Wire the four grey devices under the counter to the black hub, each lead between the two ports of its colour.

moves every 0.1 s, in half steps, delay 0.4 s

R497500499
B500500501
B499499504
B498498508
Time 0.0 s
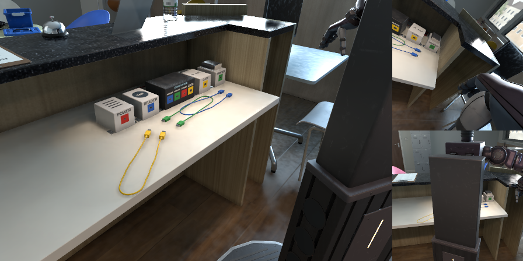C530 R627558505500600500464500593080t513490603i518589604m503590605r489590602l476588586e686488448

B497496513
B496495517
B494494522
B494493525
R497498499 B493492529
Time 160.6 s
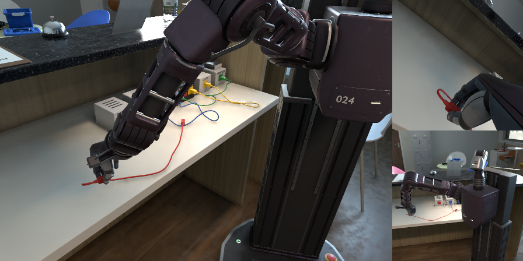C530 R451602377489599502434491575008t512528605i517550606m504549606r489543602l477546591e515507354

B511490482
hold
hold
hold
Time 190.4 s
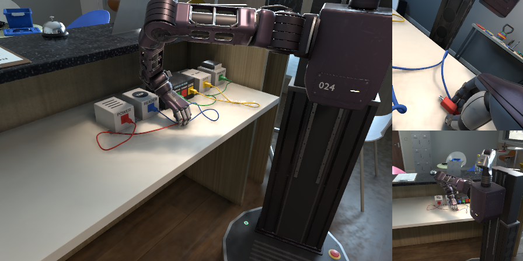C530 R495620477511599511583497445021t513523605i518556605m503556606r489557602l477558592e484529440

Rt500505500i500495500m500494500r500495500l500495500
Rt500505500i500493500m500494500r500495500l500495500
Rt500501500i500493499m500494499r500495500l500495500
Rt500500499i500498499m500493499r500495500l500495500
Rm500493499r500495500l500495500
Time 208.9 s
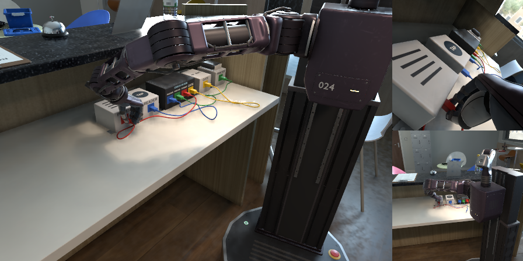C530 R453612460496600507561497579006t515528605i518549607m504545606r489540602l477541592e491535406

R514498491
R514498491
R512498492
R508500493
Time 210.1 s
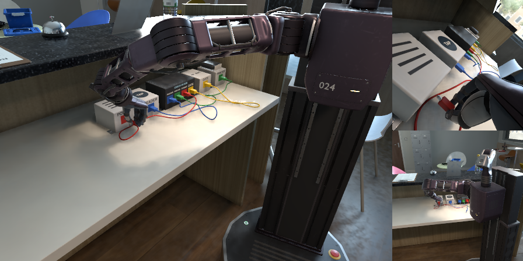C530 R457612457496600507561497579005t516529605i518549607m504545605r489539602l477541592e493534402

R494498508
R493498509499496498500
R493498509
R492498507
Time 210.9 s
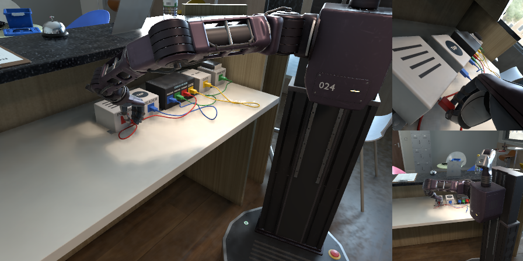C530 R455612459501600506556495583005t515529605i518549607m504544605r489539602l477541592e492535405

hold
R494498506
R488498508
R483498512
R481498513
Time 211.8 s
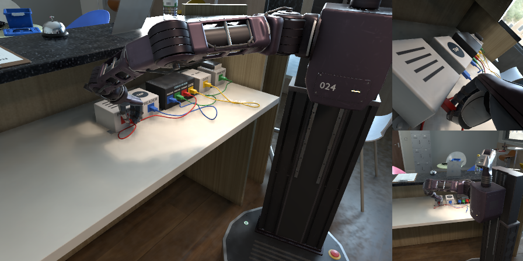C530 R453612460501600505556495583005t513529605i518549607m504544605r489539602l477541592e491536407

hold
R474502517
R487502511
R497502503
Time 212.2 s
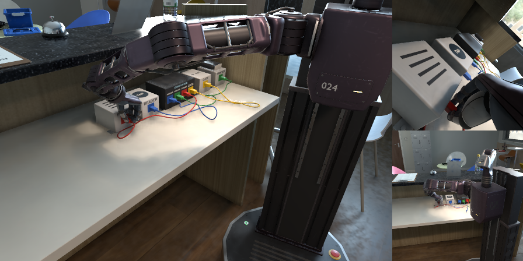C530 R452611461502600505557495582006t511529605i517550607m503545605r489539602l477540592e490537410

R506502500
R509500497
R508500497
hold
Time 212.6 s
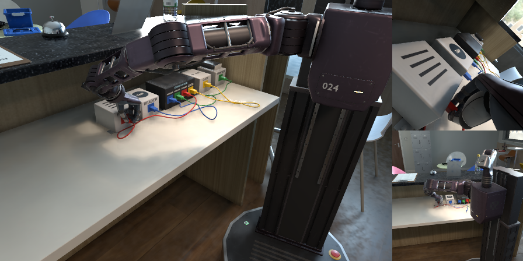C530 R452611461502600505557495582006t511529604i517550607m502545605r489539603l477540592e489537410

hold
hold
R506500498
hold
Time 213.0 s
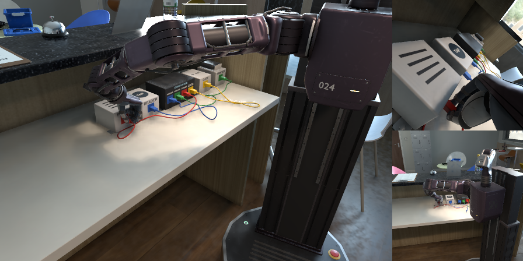C530 R452612461501600505556495583006t513528605i517549607m504544605r489538602l477540592e491536407

hold
R506498498
hold
hold
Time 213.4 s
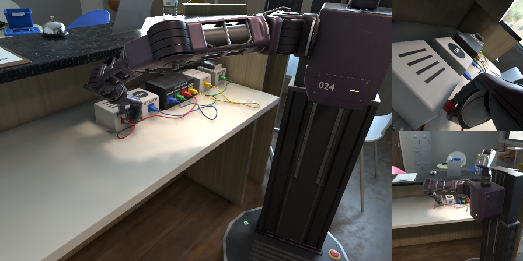C530 R453612461500600506556495583006t513528605i517549607m504544605r489538602l477540592e491536407

R504498499t500509497i500493498m500497499
R500498500t499500500i500499500m500499500
Rt500498500i500502500m500502500r500502500l500502500
R502496499t500499500i499500500m500501500r500501500l500501500
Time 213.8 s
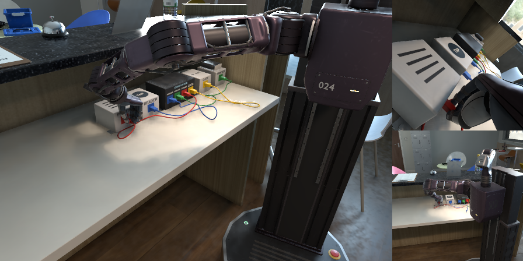C530 R453612460500600506556495583006t514528605i517549607m504544605r489538602l477540592e491535406

R511484494t500498500i500502500m500503500r500503500l500503500
R518468485t500496500i500504500m500504500r500505500l499504500
R525458468t500486500i500515499m500516500r498521501l499521501
R528456452t499488500r499523501l500524500
R529462437i500510499m500514500r500518500
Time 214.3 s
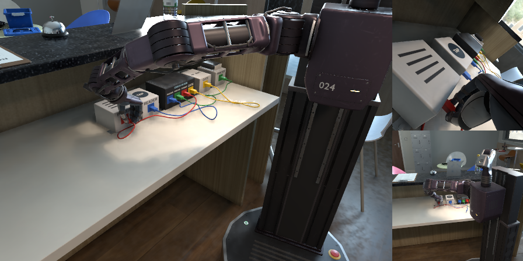C530 R453611460500600506556495583010t514526605i517551607m504546605r489539602l477541592e491536407

R527468425i500503499m500507500r502509499
R524474417l501503499
R524476416
R524476416l500501500
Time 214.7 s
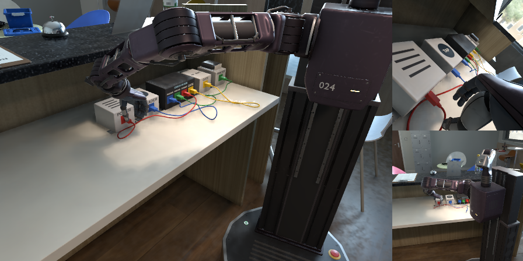C530 R457603453500600506556495583035t513514605i517564606m504560605r488560603l476562593e495529400

R522478423
R517484439
R513488457
R507494478
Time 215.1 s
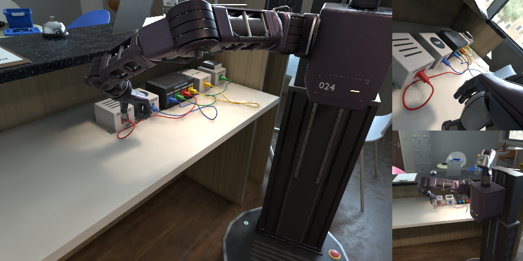C530 R461598437500600506556495583040t513513605i517566605m504565605r490566602l477567591e502524390

hold
hold
R503498501
hold
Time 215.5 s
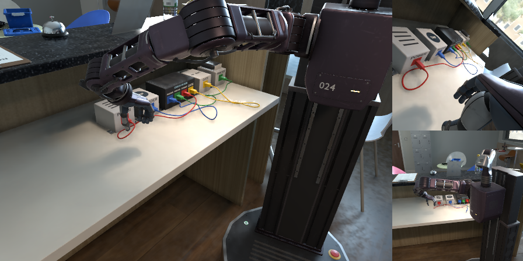C530 R464595425500600506556495583040t513512605i517566605m504565605r490566602l477568592e509522383

hold
hold
hold
hold
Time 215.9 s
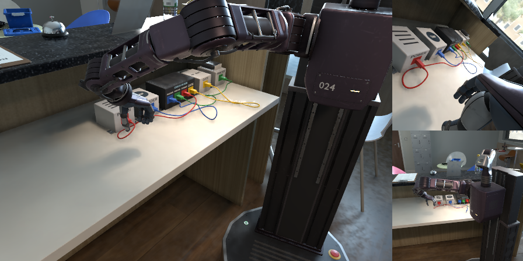C530 R464595425500600506556495583040t513512605i517566605m504565605r490566602l477568592e509522383

hold
R503498501
hold
hold
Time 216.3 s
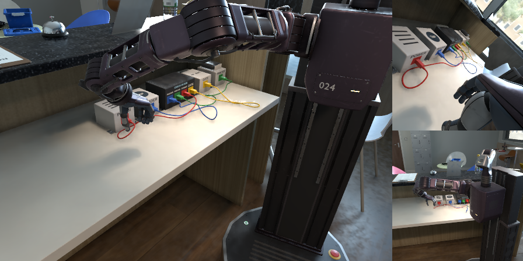C530 R464595425500600506556495583040t513512605i517566605m504565605r490566602l477568592e509522383

done
